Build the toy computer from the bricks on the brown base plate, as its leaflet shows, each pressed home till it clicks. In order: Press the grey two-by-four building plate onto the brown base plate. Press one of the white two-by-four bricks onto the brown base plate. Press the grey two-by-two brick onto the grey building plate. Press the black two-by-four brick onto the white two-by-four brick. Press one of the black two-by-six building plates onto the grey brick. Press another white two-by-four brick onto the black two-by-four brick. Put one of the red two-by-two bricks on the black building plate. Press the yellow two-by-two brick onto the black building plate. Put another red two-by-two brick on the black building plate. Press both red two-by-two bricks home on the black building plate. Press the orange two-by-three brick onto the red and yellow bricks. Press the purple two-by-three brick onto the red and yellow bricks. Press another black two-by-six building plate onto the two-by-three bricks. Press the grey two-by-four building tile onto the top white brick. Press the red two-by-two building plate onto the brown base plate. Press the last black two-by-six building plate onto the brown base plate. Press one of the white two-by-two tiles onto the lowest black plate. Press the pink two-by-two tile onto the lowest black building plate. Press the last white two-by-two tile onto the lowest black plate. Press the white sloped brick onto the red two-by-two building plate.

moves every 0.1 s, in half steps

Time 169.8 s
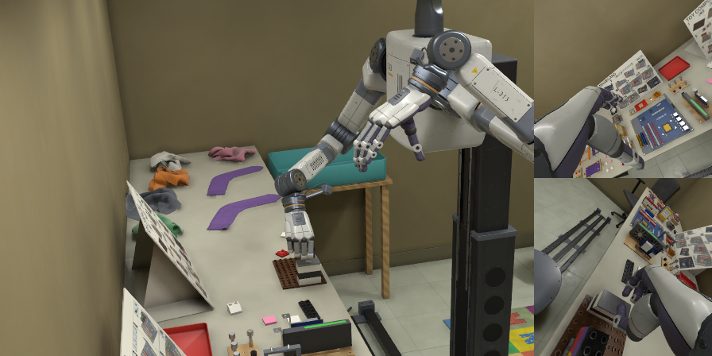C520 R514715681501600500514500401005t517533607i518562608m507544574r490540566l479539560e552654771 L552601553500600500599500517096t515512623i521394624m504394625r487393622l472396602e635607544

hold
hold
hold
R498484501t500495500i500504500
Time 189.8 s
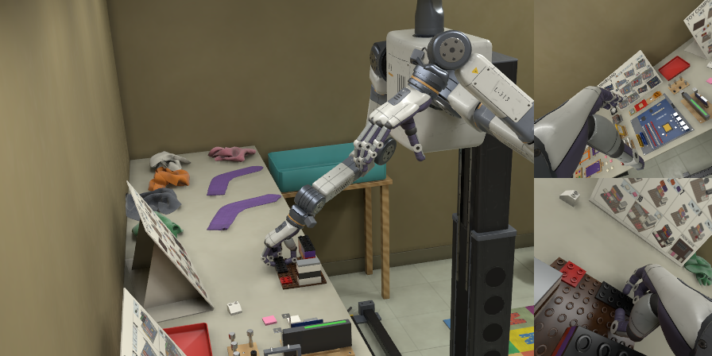C520 R495733708500600499401500487016t517525607i518566609m506545563r490543556l478542551e577663767 L552601553500600500599500517096t515512623i521394624m504394625r487393622l472396602e635607544

hold
R500502500t501508497i501491496
R500500500t500503499i500497499
Rt500499500i500501500
R500498500t500496500i500503500
R500492500t500494500i500506500
R500484500t499497500i499506500m500499502r500499502l500499501
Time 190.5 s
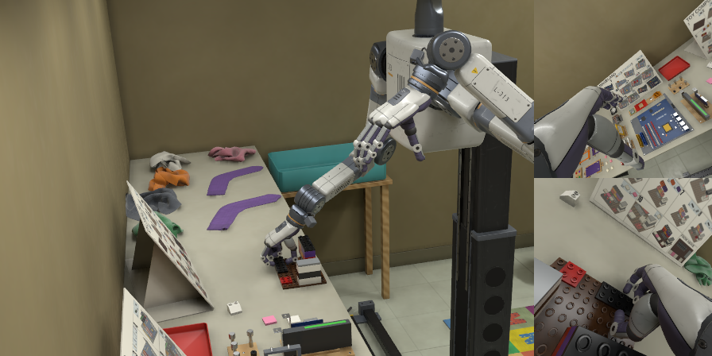C520 R495732708500600500401500487021t517521607i518570609m506545563r490543556l478542551e577663767 L552601553500600500599500517096t515512623i521394624m504394625r487393622l472396602e635607544

R500482503t500500499m500499506r500497503l500500503
R501488504i499501499m500498507r500498506l500499504
Rm500499507r500499504l501498506
R500498500m500500505r500500503
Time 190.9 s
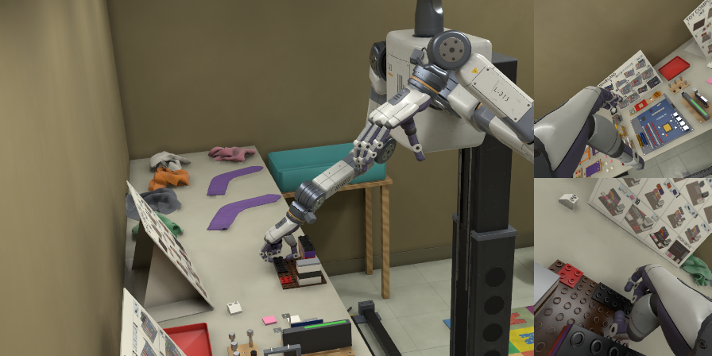C520 R495730708500600500401500487022t517521606i517573608m506543570r490540561l478541555e577662768 L552601553500600500599500517096t515512623i521394624m504394625r487393622l472396602e635607544

Rm500501504r500500502l500499502
Rr500500502l500500502
R500500500r500500502
Rt500511500i501489500r500500503l501499502
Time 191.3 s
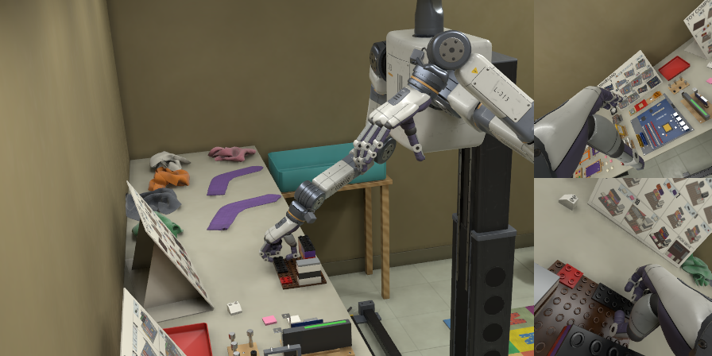C520 R495730708500600500401500487022t517521606i517573608m506544574r490540564l478540559e577662768 L552601553500600500599500517096t515512623i521394624m504394625r487393622l472396602e635607544

R500502500t500504499i500496499r500500502l501499500
Rt500503500i500497500l501500500
R500504500t500504500i500499500
R500504500t500504498i501491497m500500498r500501499l500500499
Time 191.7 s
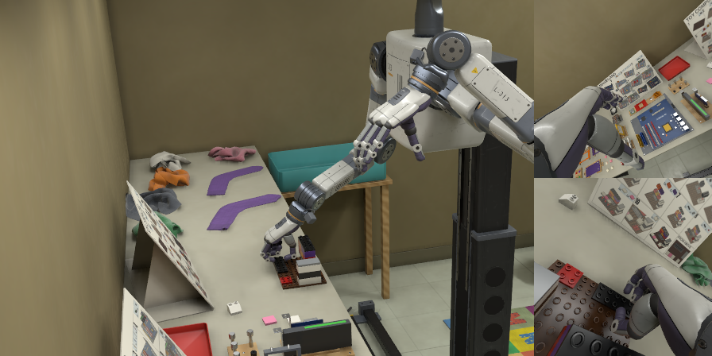C520 R495730708500600500401500487013t517528606i517567608m506544574r490540565l479539559e577662768 L552601553500600500599500517096t515512623i521394624m504394625r487393622l472396602e635607544

R500504500t501500500i500496500m500500501r500500501l500500501
Rt500501501i500497501m500500501r500500501l500500501
R500502500t501502501
Rt500501499i500498499
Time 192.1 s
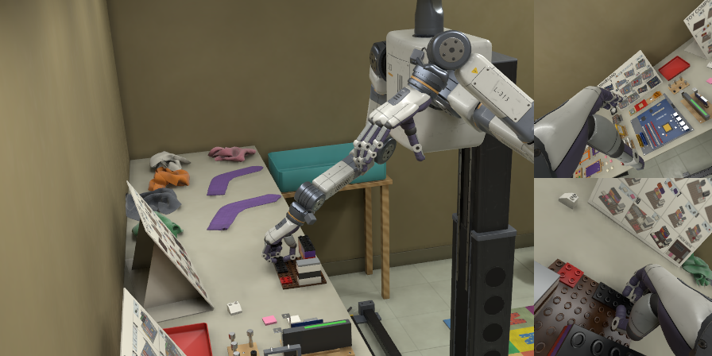C520 R495731708500600500401500487007t517531607i518562608m506544574r490540566l479539560e577662768 L552601553500600500599500517096t515512623i521394624m504394625r487393622l472396602e635607544

Rt501508496i502491496m500500497r500500498l500500498
Rt500501499i500498499m499500500r500500499l500500499
Rt500505499i500496499m500500498r500500498l500500498
R500504500t500497502i499505502m500500502r500500501l500500501
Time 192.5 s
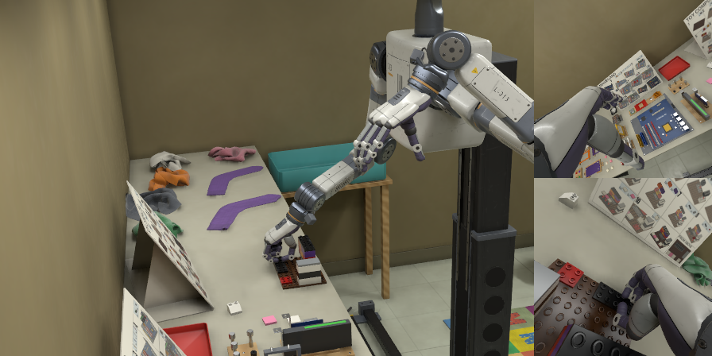C520 R495731708500600500401500487001t518535605i519558606m506544573r490540565l479539559e577662768 L552601553500600500599500517096t515512623i521394624m504394625r487393622l472396602e635607544

R500510500
R500514500
R501516502
R504522502i499502502
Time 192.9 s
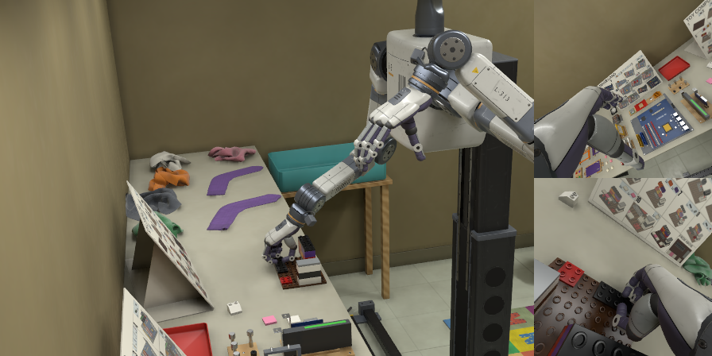C520 R495732708500600499401500487004t518533605i518560606m506544574r490540566l478539560e578662767 L552601553500600500599500517096t515512623i521394624m504394625r487393622l472396602e635607544

R505528503502500499500t499499502i499503502
R505534503i499503503
R507540505
R507542505t499499503i500501502
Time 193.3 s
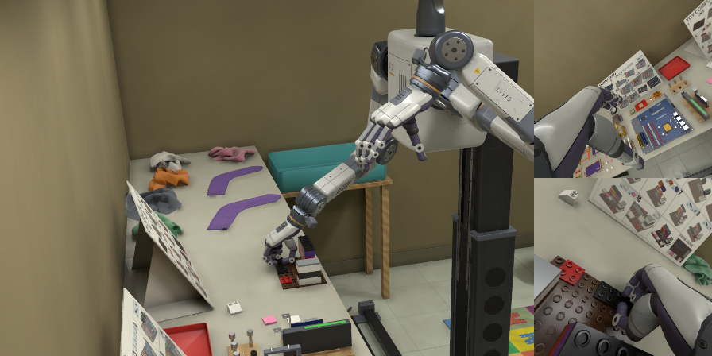C520 R495733708498600499401498487003t519534603i518560605m506544574r490540566l478539560e578663767 L552601553500600500599500517096t515512623i521394624m504394625r487393622l472396602e635607544

R509544505t499502502i500499502m500500497r500500498l501500498
R508546506t499504501i500496501r500500497
R507548505t500505501i501494501m500500497l501500497
Ri501494501m500500497r500500497
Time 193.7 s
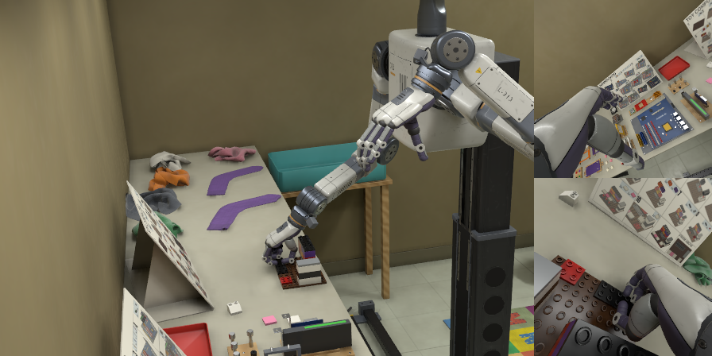C520 R495734709497600499401497487001t519536601i519561603m506544572r490540563l479539557e578663767 L553601553499600500599501517096t515512623i521394624m504394625r487393622l472396602e636607544

R508540504m500500497r500500497l501500497
R502506499t499504502m500500497r500500497e491500502
R495474494m500500497r500500497l500500498e486496509
R494468492m500500497r500501497l500500498e488494507
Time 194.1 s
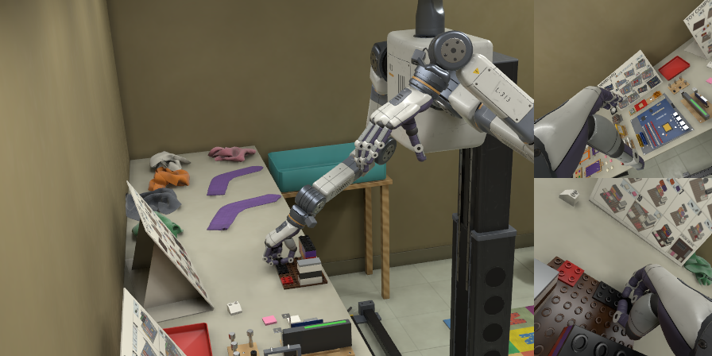C520 R494732708500600500401500487000t519539603i519557605m506544568r490540560l479539554e577663768 L552601553500600500599500517096t515512623i521394624m504394625r487393622l472396602e635608544

R493474495t499494503i499505503m500500506r499502505l499501504
Rt499493503m500500506
R503498500m500500506r500500506l500500505
Rm500500503
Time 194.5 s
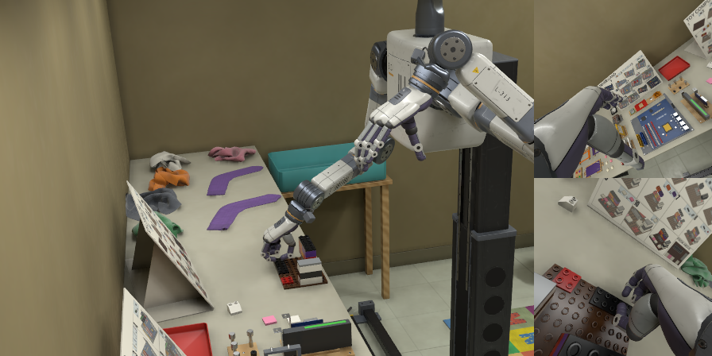C520 R494729708500600500401500487004t518533606i518561608m506544573r490541565l478540558e576662768 L552601553500600500599500517096t515512623i521394624m504394625r487393622l472396602e635607544

R496498493t499488501i498511500
R493492480t499486500i498513499
R491488455500498500500t499489500
R487492432i499505500
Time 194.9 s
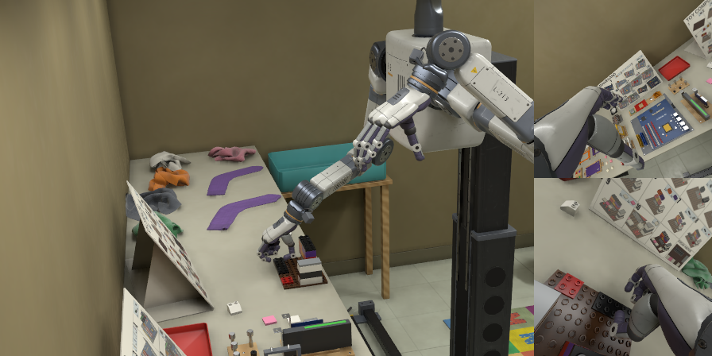C520 R493728704500600500401500487023t517520607i517573607m506543574r490541566l479539559e575663765 L552601553500600500599500517096t515512623i521394624m504394625r487393622l472396602e635607544

R481498412500498500500
R478502399500498500500
R478502390
R485500389500498500500e468516412
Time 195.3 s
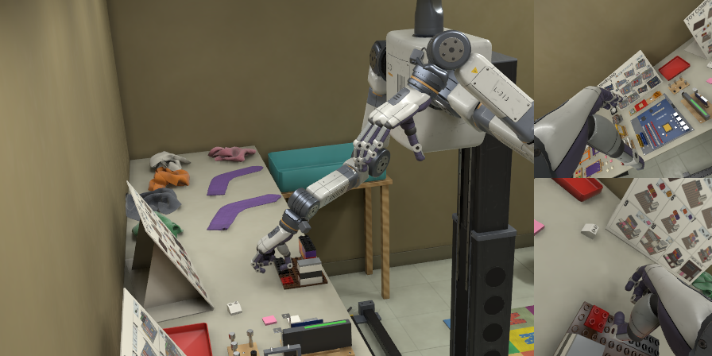C520 R489728685500600500401500486025t516519607i516575608m506543574r490541566l479539559e569668750 L551601553500600500599500517096t515512623i521394624m504394625r487393622l472396602e635607544

R494498387e471512412
R507500390501498502500
R517500389
R528500390500498500500
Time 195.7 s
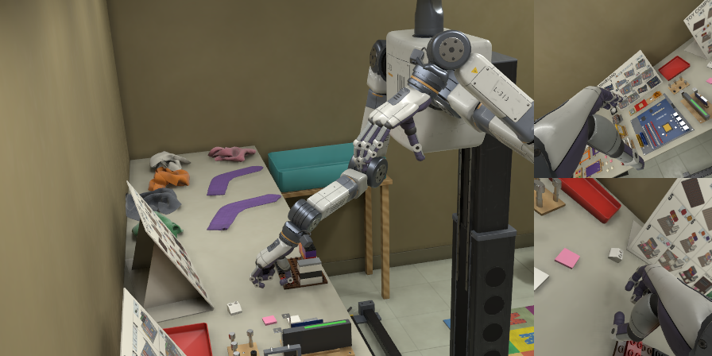C520 R490728664500600500401500484025t516519607i516575608m506543574r490541566l479539559e565670733 L552601553500600500599500517096t515512623i521394624m504394625r487393622l472396602e635607544

R536500394500498500500
R544500397500496500500e493494435
R544500403e474488451
R537500417e459486464
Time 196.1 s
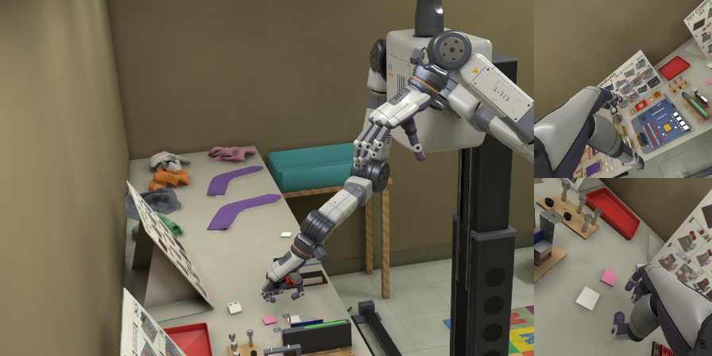C520 R497728643500600501402500483025t516519607i516575608m506543574r490541566l479539559e564669719 L552601553500600500599500517096t515512623i521394624m504394625r487393622l472396602e635607544

R530504436e464486470
R521510459500498500500e475490479
R510510478e487494488
R504506492e493498495
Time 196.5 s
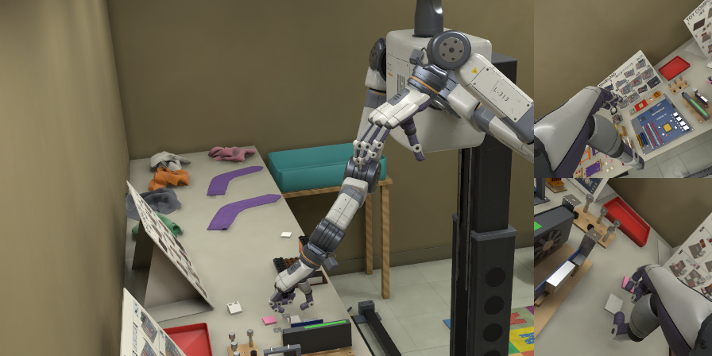C520 R502729634500600501402500482025t516519607i516575608m506543574r490541566l479539559e559667714 L552601553500600500599500517096t515512623i521394624m504394625r487393622l472396602e635607544

hold
hold
hold
R500510500
R500520500e490496501
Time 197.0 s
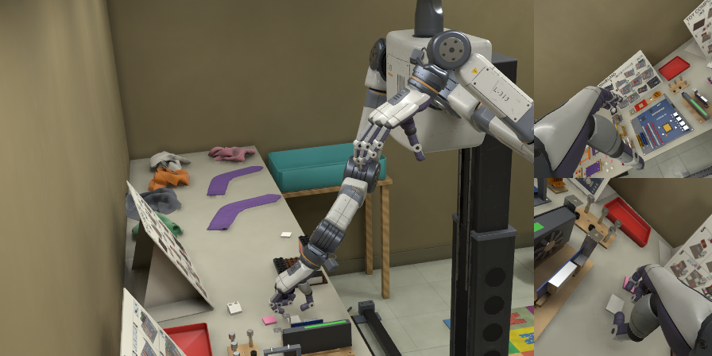C520 R502730634500600501402500482025t516519607i516575608m506543574r490541566l479539559e558667714 L552601553500600500599500517096t515512623i521394624m504394625r487393622l472396602e635607544

R500528500e483494501
R498526501e480494501
R500522500e484494500
R500516500e487496500
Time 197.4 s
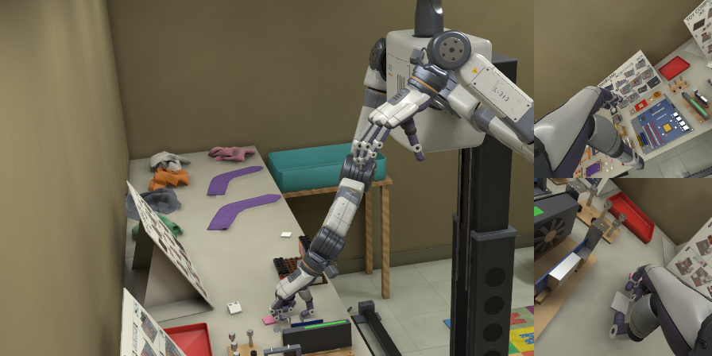C520 R502735634500600501402500482025t516519607i516575608m506543574r490541566l479539559e555665714 L552601553500600500599500517096t515512623i521394624m504394625r487393622l472396602e635607544

R500510500e492496499
hold
hold
hold
Rt501504500i501495500
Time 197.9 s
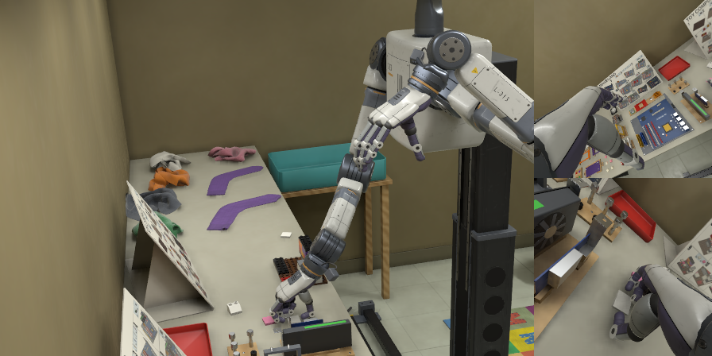C520 R502736634500600500402500482025t516519607i516575608m506543574r490541566l479539559e554665714 L552601553500600500599500517096t515512623i521394624m504394625r487393622l472396602e635607544

hold
Rt500504500i500495500
Ri501495500
Ri501495500
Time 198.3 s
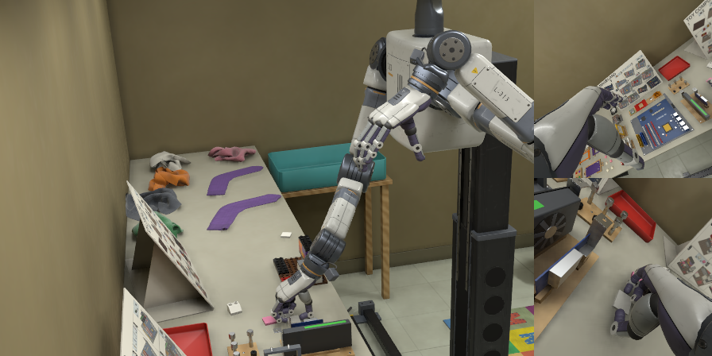C520 R502736634500600500402500482017t517524607i517568608m506543574r490541566l479539559e554665714 L552601553500600500599500517096t515512623i521394624m504394625r487393622l472396602e635607544

Rt500502500i500495500
Rt500499500i500499500
Rt500503498i500497498m500500499r500500499l500500499
Rm500500497r500500498l500500498
Rt501505499i501496499r500500497l500500497
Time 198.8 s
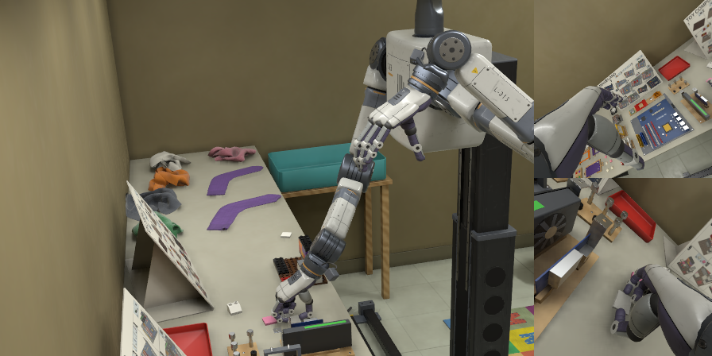C520 R502736634500600500402500482015t517525606i517567608m506543573r490541564l478539558e554665714 L552601553500600500599500517096t515512623i521394624m504394625r487393622l472396602e635607544

R500498500i501494498m500500497r500500497
R500488503t500504499i501493498m500500497r500500497l501501498e488498510
R499474508t500505498i501493497m500500497l501501498e477496522
R497458524t500506497i501492497m500500497r500501498l500501498e478498542
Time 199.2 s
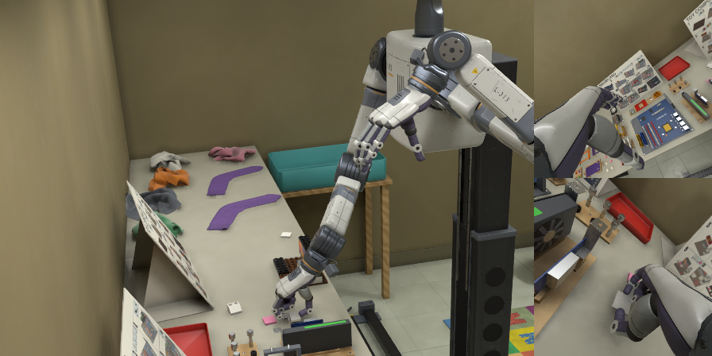C520 R502732635500600500402500482015t517525607i517567608m506543569r490541561l479540555e552665716 L552601553500600500599500517096t515512623i521394624m504394625r487393622l472396602e635607544

R495452546e488502560
R493456576499502498500t500507497i502491496m500500497r499501498l500500498e496504582
R493462597e498502601
R491466607t500508497i502490496m500501498r500501498l500501498e509502604
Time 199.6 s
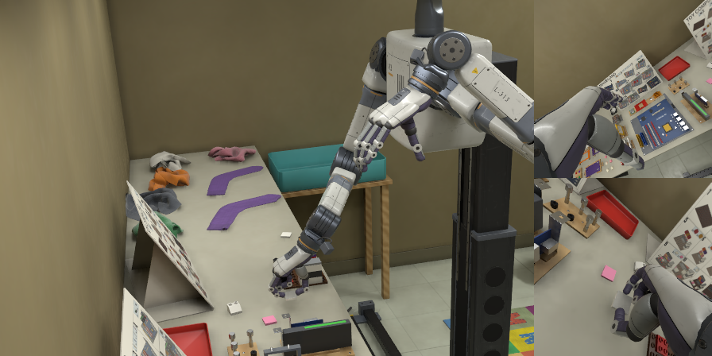C520 R500724650500600500402500483015t517525607i518567608m506544566r490542559l478541553e550665731 L552601553500600500599500517096t515512623i521394624m504394625r487393622l472396602e635607544

R489466608e515496602
R490468610t500509496i502489495m500501498r500501498l500501498e514490601
R489468608e508480600
R491468607502502499500e507474599
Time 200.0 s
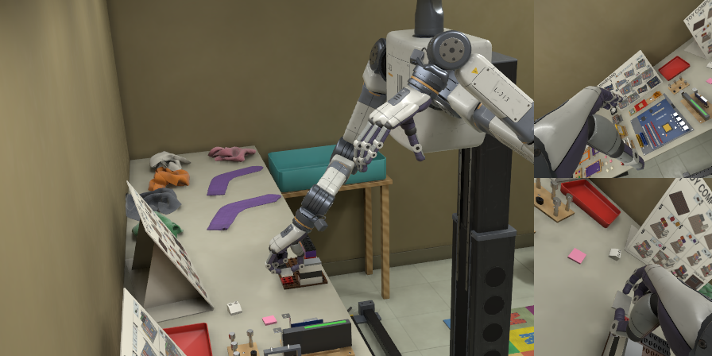C520 R498717671500600500402500483016t517525607i519567608m506545564r490543557l478542551e553663751 L552601553500600500599500517096t515512623i521394624m504394625r487393622l472396602e635607544

R489468608e507466599
R492476609e510462596
R491488607e513458593
R492522593e518466571
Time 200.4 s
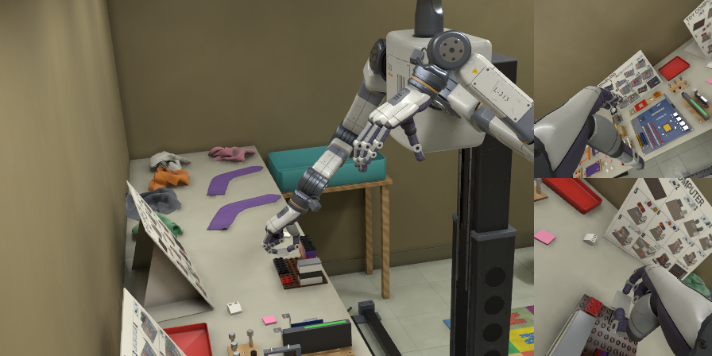C520 R497714692500600500401500483016t517525607i519567608m506545564r490543557l478542551e555656770 L552601553500600500599500517096t515512623i521394624m504394625r487393622l472396602e635607544

R492560572500502500500e520480543
R495576544
R497570521
R500552506
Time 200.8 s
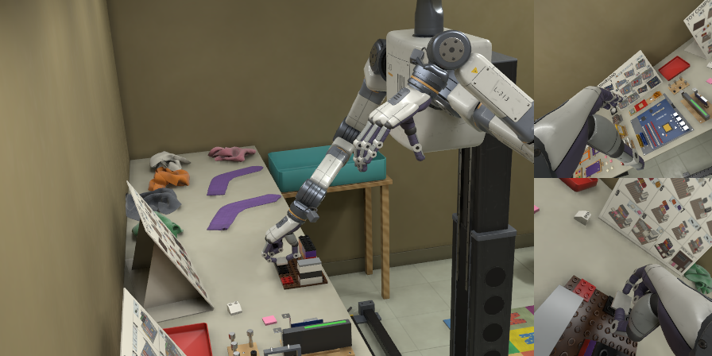C520 R496727700501600500401501484016t517525607i519567608m506545564r490543557l478542551e558654775 L552601553500600500599500517096t515512623i521394624m504394625r487393622l472396602e635607544

R501534502
R503516500
R500506500
hold
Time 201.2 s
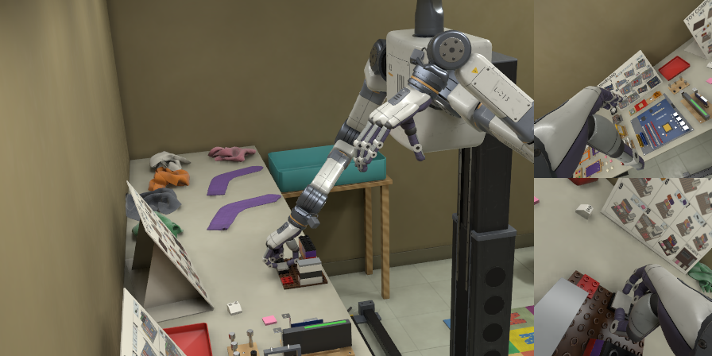C520 R496730700500600500401500484016t517525607i519567608m506545564r490543557l478542551e559656773 L552601553500600500599500517096t515512623i521394624m504394625r487393622l472396602e635607544

hold
hold
R503502500500502500500
R503506500500504500500
R503510500
